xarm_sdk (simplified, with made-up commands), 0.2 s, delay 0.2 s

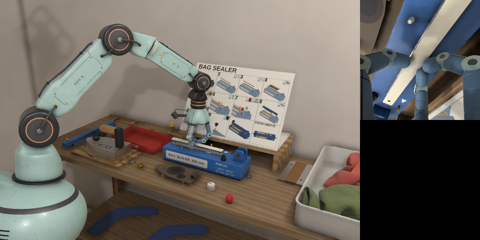R 356 -405 81, -7 1 -100, 98 -18 -8, 14, tips 0 -23 133, 11 6 130, -6 7 133. Base. Camera -871 -800 665, 88 33 -35, 35 -94 -1
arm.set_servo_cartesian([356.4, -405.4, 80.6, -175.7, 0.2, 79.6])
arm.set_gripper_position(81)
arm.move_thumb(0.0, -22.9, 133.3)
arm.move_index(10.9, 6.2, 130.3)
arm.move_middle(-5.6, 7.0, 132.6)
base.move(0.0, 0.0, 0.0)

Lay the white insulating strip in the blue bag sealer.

arm.set_servo_cartesian([356.7, -405.9, 77.9, -175.8, 0.4, 79.3])
arm.set_gripper_position(0)
arm.move_thumb(0.0, -18.6, 131.4)
arm.move_index(11.0, 6.2, 130.5)
arm.move_middle(-3.8, 1.9, 130.4)
